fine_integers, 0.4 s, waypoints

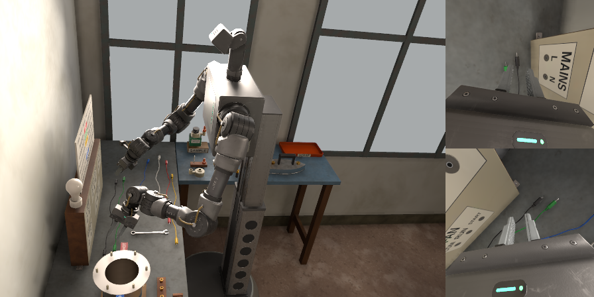R 526 -187 127, 48 -21 -85, -53 -85 -8, 22. L 521 236 106, 46 20 -87, 87 -29 39, 28. Base. Camera 401 1463 1317, -20 -83 -52, -98 16 12
52606,-18668,12681,28341,-8427,8259,2191,52130,23568,10592,23069,17865,7552,2775,0,0,0

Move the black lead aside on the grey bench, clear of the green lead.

53565,-23002,8084,23028,-17144,6390,2191,54352,23228,7013,23095,21769,7659,2775,1,0,-1
